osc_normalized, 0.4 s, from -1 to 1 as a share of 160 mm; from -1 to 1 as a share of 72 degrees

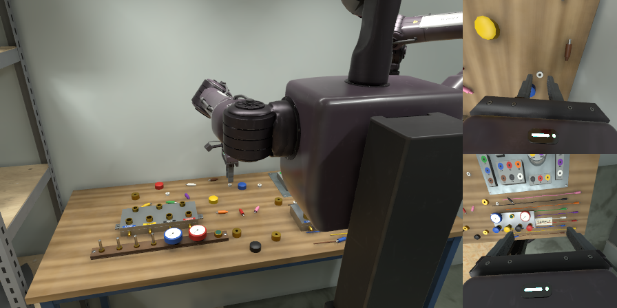R 405 -315 343, 0 0 -100, 0 -100 0, 110. L 623 145 42, 0 0 -100, 100 0 0, 30. Base. Camera -482 380 673, 89 -19 -42, -21 -98 1

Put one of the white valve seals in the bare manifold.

[0.000, 0.000, 0.000, 0.000, 0.000, 0.000, -1.00, 0.002, -0.002, -0.155, 0.000, 0.000, 0.000, 0.45, 0.000, 0.000, 0.000]
